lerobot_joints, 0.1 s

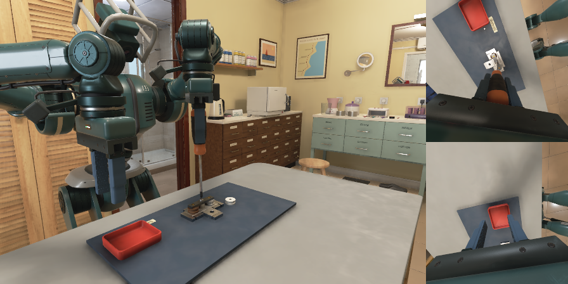R joints 107 46 -100 85 -78 93 -51, 516 -264 123, 0 0 -100, -100 -1 0, 45. L joints 123 -7 -119 57 -45 84 106, 508 -54 185, 1 0 -100, -80 60 -1, 29. Torso joints 331. Base. Camera 905 -434 279, -67 72 -19, 73 68 0
{"right_j1.pos": 106.9, "right_j2.pos": 45.7, "right_j3.pos": -99.8, "right_j4.pos": 85.4, "right_j5.pos": -78.5, "right_j6.pos": 93.4, "right_j7.pos": -51.5, "right_grip.pos": 41, "left_j1.pos": 123.3, "left_j2.pos": -6.6, "left_j3.pos": -119.2, "left_j4.pos": 56.9, "left_j5.pos": -45.1, "left_j6.pos": 84.3, "left_j7.pos": 105.6, "left_grip.pos": 26, "t1.pos": 330.9, "forward.pos": 0.0, "left.pos": 0.0, "turn_left.pos": 0.0}

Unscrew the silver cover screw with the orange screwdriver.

{"right_j1.pos": 106.9, "right_j2.pos": 45.7, "right_j3.pos": -99.8, "right_j4.pos": 85.4, "right_j5.pos": -78.5, "right_j6.pos": 93.4, "right_j7.pos": -51.5, "right_grip.pos": 41, "left_j1.pos": 121.0, "left_j2.pos": -5.4, "left_j3.pos": -114.6, "left_j4.pos": 57.0, "left_j5.pos": -50.1, "left_j6.pos": 86.4, "left_j7.pos": 78.4, "left_grip.pos": 0, "t1.pos": 331.0, "forward.pos": 0.0, "left.pos": 0.0, "turn_left.pos": 0.0}
